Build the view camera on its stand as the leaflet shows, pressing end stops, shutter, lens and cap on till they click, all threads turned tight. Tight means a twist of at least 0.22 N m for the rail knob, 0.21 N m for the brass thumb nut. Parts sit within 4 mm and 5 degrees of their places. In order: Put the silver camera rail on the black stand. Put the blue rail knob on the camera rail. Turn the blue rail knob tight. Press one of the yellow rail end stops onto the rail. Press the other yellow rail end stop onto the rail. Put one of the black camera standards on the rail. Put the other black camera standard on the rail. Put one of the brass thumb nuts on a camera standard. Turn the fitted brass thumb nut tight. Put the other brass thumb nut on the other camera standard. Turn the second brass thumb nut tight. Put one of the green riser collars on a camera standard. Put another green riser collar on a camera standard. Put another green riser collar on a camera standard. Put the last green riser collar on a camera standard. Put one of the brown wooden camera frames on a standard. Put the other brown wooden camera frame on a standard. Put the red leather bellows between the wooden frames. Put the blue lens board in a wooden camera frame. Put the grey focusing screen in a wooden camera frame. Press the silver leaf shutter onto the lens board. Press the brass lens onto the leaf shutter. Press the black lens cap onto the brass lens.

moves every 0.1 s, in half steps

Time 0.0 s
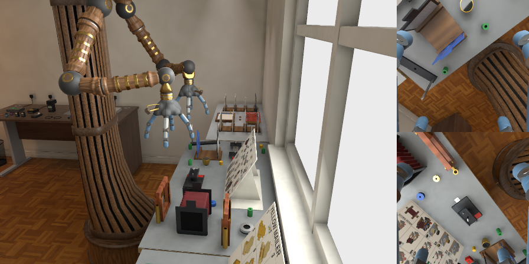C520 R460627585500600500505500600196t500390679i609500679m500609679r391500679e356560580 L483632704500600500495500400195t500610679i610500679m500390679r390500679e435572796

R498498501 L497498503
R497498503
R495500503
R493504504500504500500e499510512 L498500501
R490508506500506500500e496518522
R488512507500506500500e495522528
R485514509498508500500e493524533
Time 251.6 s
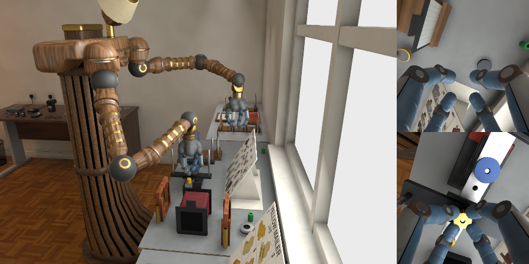C520 R484682597500600501582500443022t500479677i521499677m500521677r479500677e416638522 L555651688500600500547501588038t500529679i529500679m500471679r471500679e500563776

R496496499498602500500
R498496500498598500500i475499484r525501484e482552553
R496496499500592500500t500515491i478499487m499477486r522501487e493524527
R496496499500580500500t500507496i491500495m500490495r510500495e502504507
R496496499500566500500t500499500i501500500m500501500r500501500e506498500
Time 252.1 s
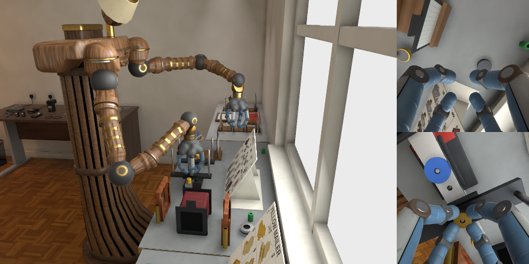C520 R484682597500600500511500401024t500478677i522499677m501521677r478500677e411649533 L555651688500600499547501588038t500529679i529500679m500471679r471500679e500563776

R498496500500540500500t500499500r499500500e507496498
R498498501498514500500t500499500i501500500m500502500r499500500
Rt500499499i501501499m500502499r499500499
R498498500500500500500r499500499
R498498500
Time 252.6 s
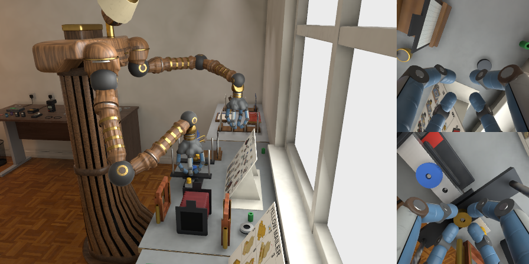C520 R484681597500600500498500400029t500475677i524499677m501524677r476500677e411649532 L555651688500600500547501588038t500529679i529500679m500471679r471500679e500563775

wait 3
R496500499
hold
R498500500
hold
hold
R498500501e508492492
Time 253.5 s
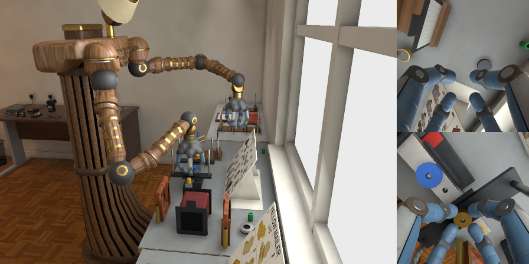C520 R484682597500600500498500400030t500475677i525499677m501524677r476500677e411649532 L555651688500600500547501588038t500529679i529500679m500471679r471500679e500563775

R497498503500496500500e516478479
R498498501500476500500t500501500e525458461
R498498500500456500500
R498498500500446500500i501500500r499500500e524458463
R498496501502438500500t500498501i502500501m499502501r498500501
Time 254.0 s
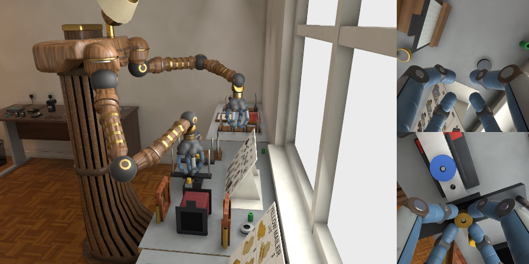C520 R484682597500600499532499405029t500476677i525500677m501524677r475500677e416639524 L555651688500600500547501588038t500529679i529500679m500471679r471500679e500563775

R498496500502420500500t500497502i503500502m499503502r497500502e529442458
R498498500500406500500t500496502m499504502r497500502
R498496500500400500500i502500501r497500501
R498496501502400500500e536428464
R500496502502400500500i501500500
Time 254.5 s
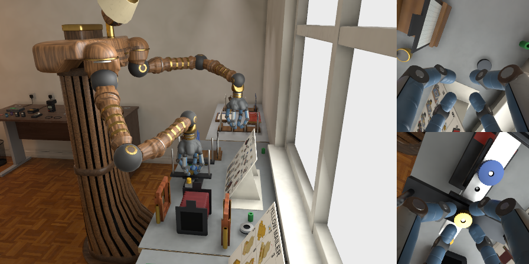C520 R484681598500600500594499467037t500472679i528500679m500528679r472500679e425621512 L555651688500600500547501588038t500529679i529500679m500471679r471500679e500563775

R498496500500400500500
R498496500500400502500
R498498500501402502500e534432482
R500498500502410500500
R498498500500418500500e517464492
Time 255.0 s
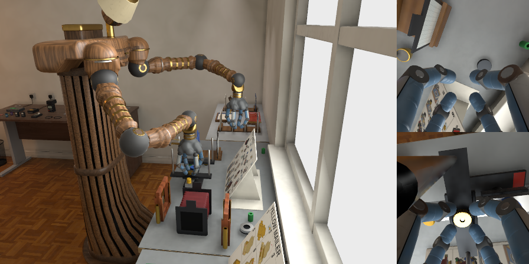C520 R484681597500600500584500555037t500472679i528500679m500528679r471500679e434603507 L555651688500600500547501588038t500529679i529500679m500471679r471500679e500563775

R498498500500414500500
R498500501500404500500
R498500501500400500500
R498498500500400500500
R498498500500400500500
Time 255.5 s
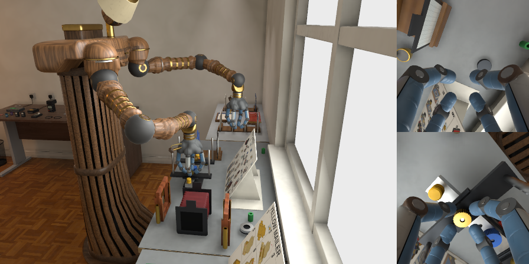C520 R484681597501600500507500600037t500472679i528500679m500528679r471500679e440590505 L555651688500600500547501588038t500529679i529500679m500471679r471500679e500563775

R498498501500400500500
R498498501500400500500
R498496500500398500500e530442510
R498498500500400502500
R498498501500400502500
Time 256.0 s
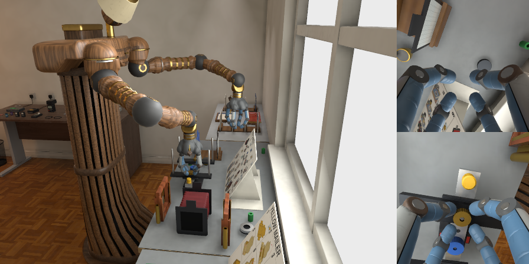C520 R484681597500600499422500562037t500472679i528500679m500528679r471500679e448574507 L555651688500600500547501588038t500529679i529500679m500471679r471500679e500563775

R498498500500400500500e528444513
R498498500502400500500
R498500500502400500500
R498500500500400500500t500501500i498500500m500499500r501500500
R498500500500414500500t500507500i493500500m500493500r507500500e524460521
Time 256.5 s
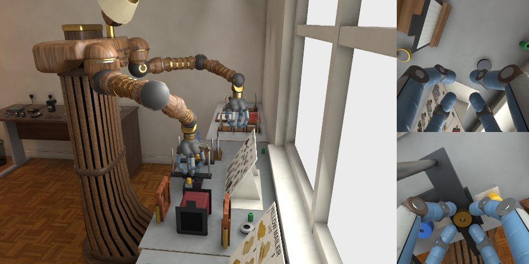C520 R484681597500600500404500473036t500472679i527500679m500528679r472500679e455560511 L555651688500600500547501588038t500529679i529500679m500471679r471500679e500563776

R498498501500432500500t500512500i488500500m500488500r512500500
R498498501500458500500t500504500i497500499m500496499r504500499
Rt500506496i489500494m500490494r510500494
Rt500513490i477499485m500480486r519500487
Rt500520486i469499479m500472481r527500482
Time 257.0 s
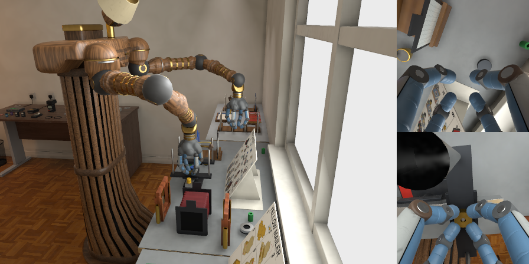C520 R484681597500600500414500449022t500479678i522500678m500520677r480500677e458556513 L555651688500600500547501588038t500529679i529500679m500471679r471500679e500564776

R498496501500504500500t500519488i470500480m500474483r525500484
R498496501500534500500i471500481r524500485
R498496501500574498500m500475484
R498496500500598498500
R498496500500602500500e476546479
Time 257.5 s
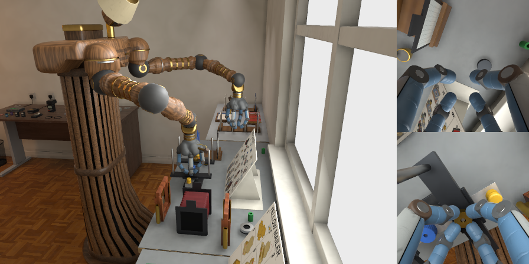C520 R484682597500600500400500504021t500479677i521499678m501520677r481501676e454563510 L555651688500600500547501588038t500529679i529500679m500471679r471500679e500563776

R498496500500602500500
R498496501500602500500
R496494501500602500500r523498486e476550488
R496496501500602500500
R496496501500602500500
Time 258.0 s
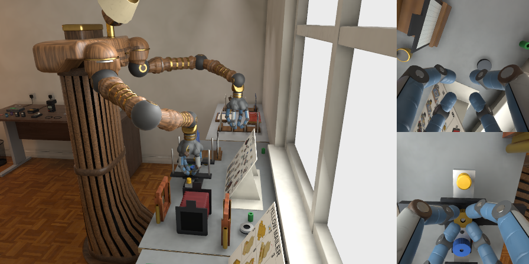C520 R484682597500600500447500585021t500479677i521499678m501520677r481500676e447577506 L555651688500600500547501588038t500529679i529500679m500471679r471500679e500563776

R496496501500600500500
R496496501500600500500e476554498
R496496501500602500500
R496496501500602500500
R496494501500602500500
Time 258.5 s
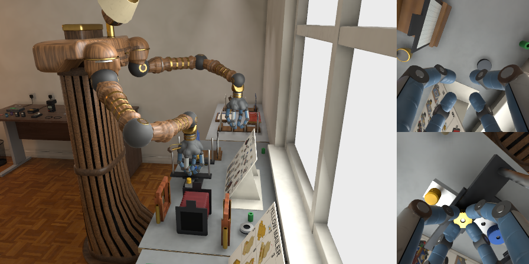C520 R484682597500600500541500591021t500479677i521499678m500520677r480500677e438593505 L555651688500600500547501588038t500529679i529500679m500471679r471500679e500563776

R496494501500600500500e477556509
R495496503500600500500
R495496503500602500500
R495494503500604500500
R495496503500604500500e473568524
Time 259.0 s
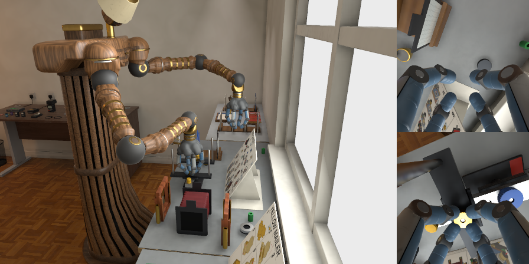C520 R484682597500600500599500517021t500479677i521499678m500520677r480500676e429611508 L555651688500600500547501588038t500529679i529500679m500471679r471500679e500563776

R495496503500606500500i471501481m500475485r523497486
R495494503500606500500
R497494503500606500500e472572538
R497496503500606500500
R497496503500606500500
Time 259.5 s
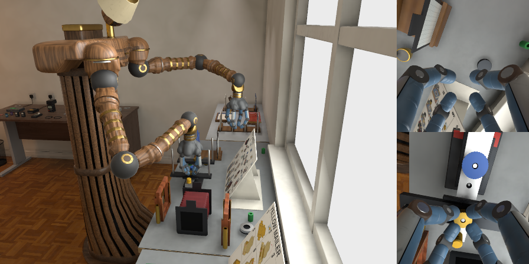C520 R484682597500600501566501425021t500479677i521500678m500520677r480500676e420631517 L555651688500600500547501588038t500529679i529500679m500471679r471500679e500563776

R497496503500604500500t500514492i477500486m500481489r518498490e475562549
R497496503498588500500t500505498i492500496m500493497r506499497e496518517
R498496501498568500500t500499500i501500500m500501500r499500500e515482489
R498496501500538500500t500499500i501500500m500501500r499500500e517478484
Rt500498499i501500499m500502499r498500499
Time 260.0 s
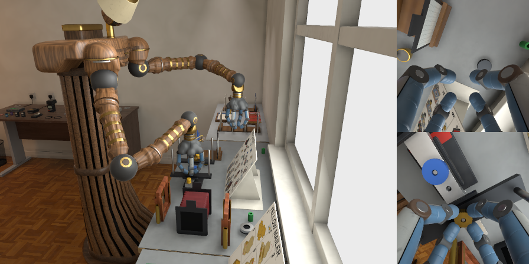C520 R484682597500600500510500400026t500477678i523499678m501523678r478500677e418636521 L555651688500600500547501588038t500529679i529500679m500471679r471500679e500563775

Rt500498499i501500499m499502499r498500499
Rt500497500i502500500r498500500
R498498501500492500500t500499500i502500500
R498498501500456500500t500499501i502500501m500502501r498500501
R498498500500418500500t500498501i502500500m500503501r497500501e530442462
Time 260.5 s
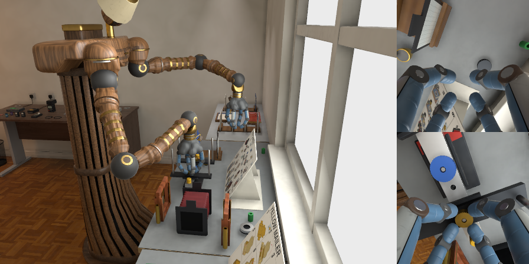C520 R484681598500600500533500406031t500475678i526499678m500525677r476500677e419633519 L555651688500600500547501588038t500529679i529500679m500471679r471500679e500563776

R500496500500402498500
R500496500500400500500e537426462
R498496500500400500500t500499501i502501501m500501501r498500501
R498496500500398500500t500499501m500501501r498500501
R498498501502398500500t500499501m500502501e533432475
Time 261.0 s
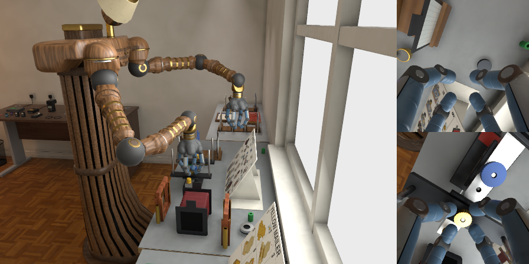C520 R484681598501600499596499474036t500472679i528500679m500528679r473500678e429614510 L555651688500600500547501588038t500529679i529500679m500471679r471500679e500563775

R498498500502400500500t500499500r498500501
R498498500500400500500
R498498500500400502500e535434491
R498498500500400502500
R498498500502398500500
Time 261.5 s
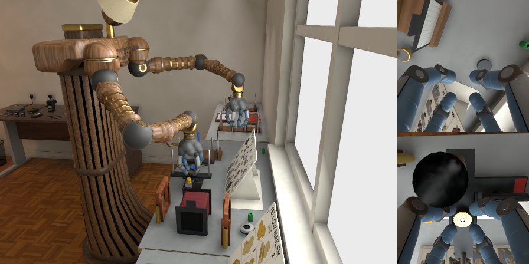C520 R484681597500600500577500564038t500472679i528500679m500529679r472500679e438595506 L555651688500600500547501588038t500529679i529500679m500471679r471500679e500563775

R498498501502398500500e530438497
R498498501500400500500
R498498501500400500500
R498498500500400500500
R498498500500400500500e530442510
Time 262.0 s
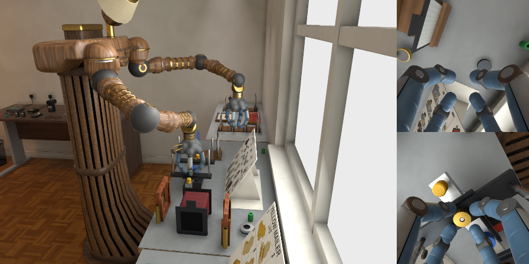C520 R484681597500600500490500600038t500472679i528500679m500529679r471500679e445579506 L555651688500600500547501588038t500529679i529500679m500471679r471500679e500563775

R498498500500398500500
R498498501500398500500
R498498501500400500500
R498498500500400500500e528450520
R498498500500400500500
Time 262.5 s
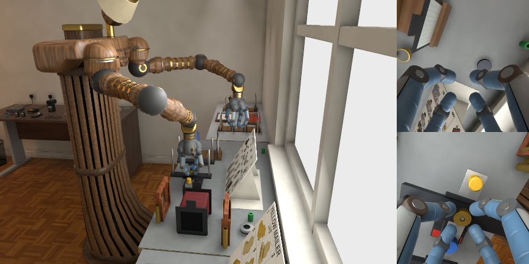C520 R484681597500600500412500548038t500472679i528500679m500529679r471500679e453564509 L555651688500600500547501588038t500529679i529500679m500471679r471500679e500563776

R498498500500398500500
R498498500500398500500
R498500501500400500500e527454525
R498500501500402500500t500503500i497500500m500497500r503500500
R498500500500416500500t500508500i492500500m500491500r509500500
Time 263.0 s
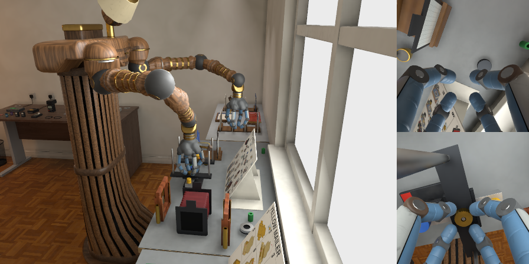C520 R484681598501600500410500457035t500473679i527500679m500528679r473500679e460551516 L555651688500600500547501588038t500529679i529500679m500471679r471500679e500563776

R498498500500436500500t500510500i491500500m500490500r510500500
R498498500500466500500t500506497i491500496m500491496r509500496
R498498500500490500500t500510493i481499489m500483489r516500490
Rt500516489i474499483m501475483r523500484
Rt500512493i480499488m501481489r518500489
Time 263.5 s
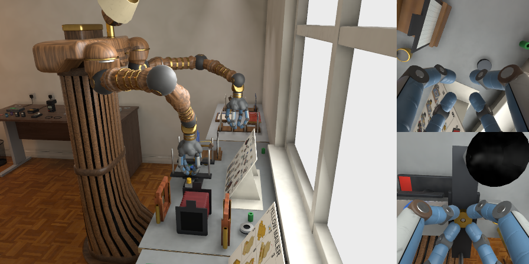C520 R484682597500600500422500438022t500479677i521500678m499521677r480500677e461548518 L555651688500600500547501588038t500529679i529500679m500471679r471500679e500563776

Rm502483490r517500490
hold
R498494501
R498492501
Rt500513493i479499487m502481489r518500489
R498492501t500515491i476499485m502478486r521500487
Rt500517490i473499483m502475484r524500485
Rt500518489i472499481m502474483r525501483
R498492501500518500500
R498492501500560500500e491516487
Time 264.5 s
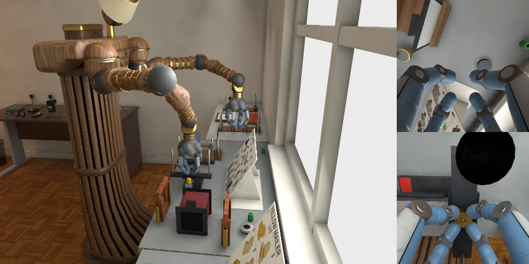C520 R484682597500600500418500442022t500479677i521500678m500521677r481500677e461549517 L555651688500600500547501588038t500529679i529500679m500471679r471500679e500563776

R498492501500590500500
R498492501500600500500
R498492501500600500500r524500484
R498492501500600500500e478544480
R496492501500600500500e478540482 Le504508493
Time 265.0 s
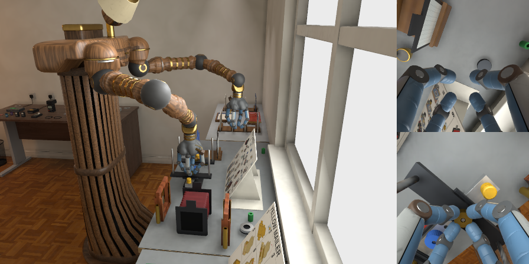C520 R484682597500600500404500530022t500479677i521500678m500521677r480500677e455561511 L555651688500600500547501588038t500529679i529500679m500471679r471500679e500563776

R496492501500600500500e479540484
R496492501500600500500
R496492501500600500500
R496492501500600500500
R496492501500600500500
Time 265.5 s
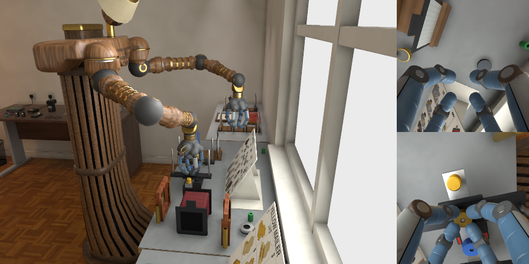C520 R484682597500600500470500595022t500479677i521500677m499520677r480500677e448575507 L555651688500600500547501588038t500529679i529500679m500471679r471500679e500563776

R496490501500600500500e477550494
R495492503500600500500e480548497
R495492503500600500500e478552498
R495490503500600500500e475556500
R495490503500600500500e475556502
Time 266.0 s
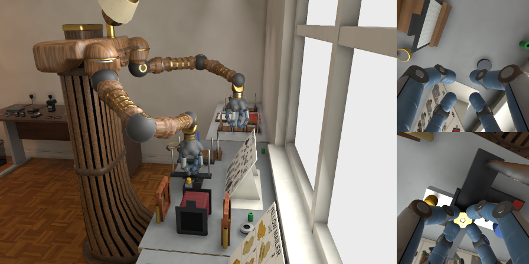C520 R484682597500600500561500579022t500479677i521500677m499520677r480500677e440590505 L555651688500600500547501588038t500529679i529500679m500471679r471500679e500563776

R495492503500600500500m504475484
R495492503500600500500
R495490503500600500500
R497490503500600500500e476560514
R497492503500600498500e475560518
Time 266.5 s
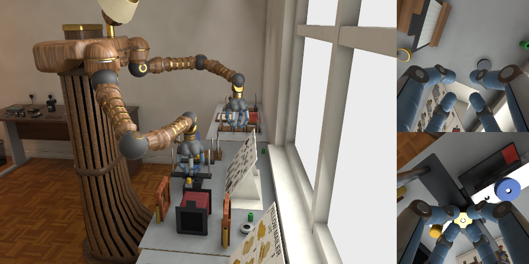C520 R484682597499600500600501496022t500479677i521500677m500521677r480500677e432607507 L555651688500600500547501588038t500529679i529500679m500471679r471500679e500564776

R497492503500600498500e474564522
R497490503500600500500e473566526
R497490503500600500500e474566530
R497492503498600500500e475566535
R497490503498594500500t500510495i484499491m502485492r514500493e485544525
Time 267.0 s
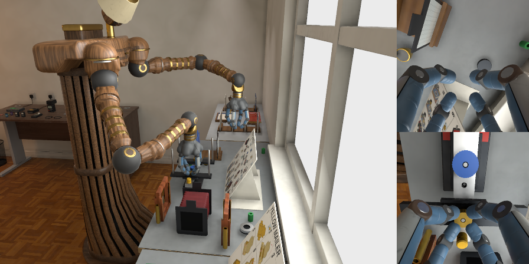C520 R484682597499600500554500416022t500479677i521500678m500521677r480500677e423626514 L555651688500600500547501588038t500529679i529500679m500471679r471500679e500564776

R497490503500578498500t500501499i498500499m500499499r501500499e508494500
R497492503500552498500t500499500i501500500m500501500r499500500e521466483
R498492501500524500500t500498500i501500500m500501500r499500500e517476490
Ri501500499m500501499r498500499
Rt500497500i502500500m500502499r498500500
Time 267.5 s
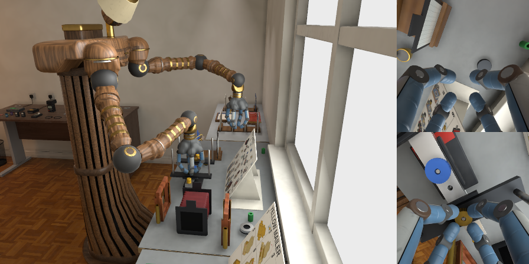C520 R484681597500600500514500401027t500477677i523500678m500523678r478501677e424623513 L555651688500600500547501588038t500529679i529500679m500471679r471500679e500564776

Rr497500500
Ri502500500
Rt500498501i503500501m500503501r497499501
R498502500t500497501r496499501
R498504500t500497501i503500501m500503501
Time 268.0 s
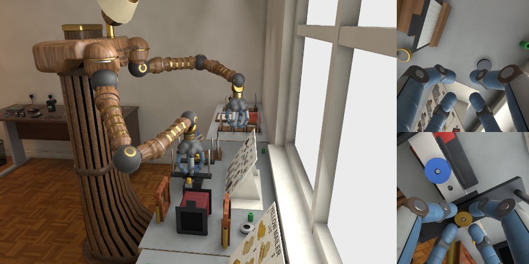C520 R484681597500600500515500401034t500473678i527500679m500527678r474500678e424623513 L555651688500600500547501588038t500529679i529500679m500471679r471500679e500564776

Rm500502501r497500501
hold
hold
R498498500500456500500t500499500
R498496500500412500500e534438474
R500496500500398498500
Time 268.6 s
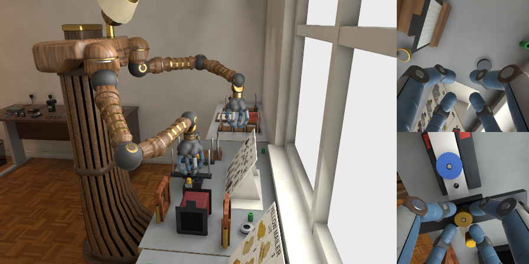C520 R484681597500600500546500411037t500471678i528500679m500528679r472500679e427617510 L555651688500600500547501588038t500529679i529500679m500471679r471500679e500564776

R500496502500398500500e537428476
R498496501500398500500
R498496500500398500500e535432486
R498498500500398500500
R498498500500398500500e533436494
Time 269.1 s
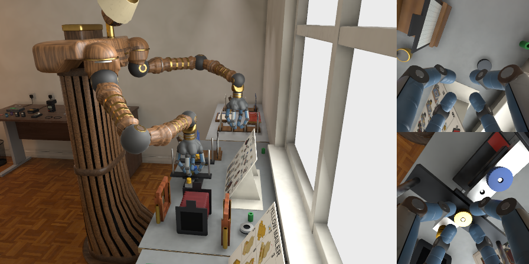C520 R484681597501600499599499489038t500471678i528500679m500528679r472500679e436598506 L555651688500600500547501588038t500529679i529500679m500471679r471500679e500564776

R498498501501398502500
R498498501501400502500e531438500
R498498500500400500500
R498498500500398500500
R498498500500398500500e532442510
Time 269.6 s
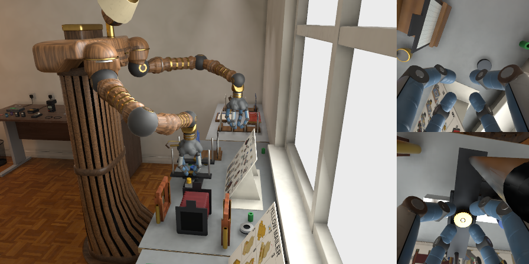C520 R484681597500600500565500576038t500471678i529500679m500528679r472500679e445581506 L555651688500600500547501588038t500529679i529500679m500471679r471500679e500564776

R498498500500398500500
R498498501500398500500
R498498500500398500500e528444513
R498498500500398500500
R498498500500400500500
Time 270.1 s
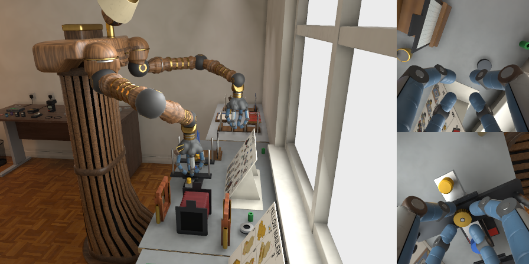C520 R484681597500600500473500596038t500471679i529500679m500528679r472500679e452566509 L555651688500600500547501588038t500529679i529500679m500471679r471500679e500563776

R498498501500400500500
R498498501500402500500e527454523
R498498500500404500500
R498498500500404500500
R498498500500402502500
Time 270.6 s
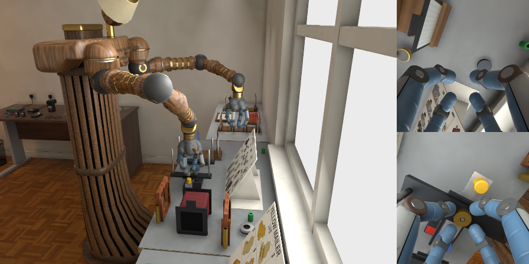C520 R484681597500600500406500535038t500471679i529500679m500528679r472500679e458553514 L555651688500600500547501588038t500529679i529500679m500471679r471500679e500564776

R498500501500402500500e526458529
R498500500500404500500
R498498500500404500500i499500500
R498498500500412500500t500505500i494500500m500494500r506500500e509490513
R498500500500428500500t500511500i488500500m500489500r511500500e500504498
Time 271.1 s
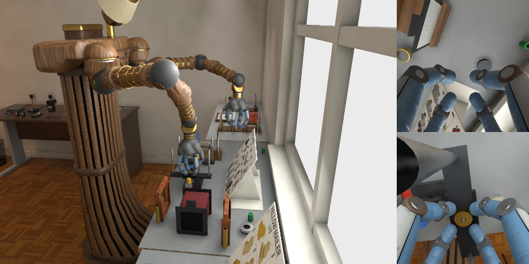C520 R484681597500600500415500447036t500472679i527500679m500527679r472500679e463544520 L555651688500600500547501588038t500529679i529500679m500471679r471500679e500564776

R498500500500454500500t500511500m500489500r511500500
R498500500500482500500t500501499i495500497m500496498r504500498
R496500501500496500500t500508493i484499489m501485490r514500490
Rt500516488i473499481m501474482r525500482
Rt500513492i478499487m501481488r519501488
